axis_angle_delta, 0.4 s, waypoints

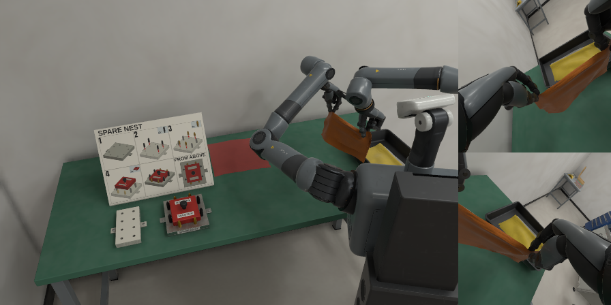R 450 67 1032, -4 6 -100, 60 -79 -7, 0, tips 15 37 122, 24 50 123, 6 45 64, -14 43 56. L 592 199 1049, -5 5 -100, -61 79 7, 0, tips 16 -53 121, 25 -64 124, 6 -46 64, -14 -43 56. Base. Camera -767 307 1778, 80 19 -58, 20 -98 -6

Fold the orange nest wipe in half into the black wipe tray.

right position: 0.0 0.0 0.0; thumb: 0.2 0.9 -0.3; index: -0.1 -0.8 -0.4; middle: 0.0 0.0 0.0; ring: 0.0 0.0 0.0
left position: 0.0 0.0 0.0; thumb: 0.2 -0.7 -0.3; index: -0.1 0.8 -0.2; middle: 0.0 0.1 -0.1; ring: 0.0 0.0 0.0
base: -1.3 0.1 -10.5
